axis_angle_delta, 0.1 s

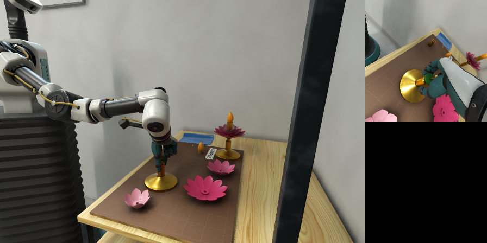R 523 -465 82, 0 0 -100, 39 92 0, 33, tips 15 23 124, 24 71 125, 6 71 126, -10 40 66, -21 39 59. Base. Camera 414 -1097 407, 27 93 -26, 96 -28 1

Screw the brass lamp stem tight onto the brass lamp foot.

position: 0.0 0.0 0.0; rotation: -0.49 0.38 -0.78 0.2; gripper: 2.9; thumb: 0.0 0.4 0.0; index: 0.0 -0.4 0.0; middle: 0.1 -0.5 0.0; ring: 0.0 0.0 0.0; little: 0.0 0.0 -0.1
base: 0.0 0.0 0.0
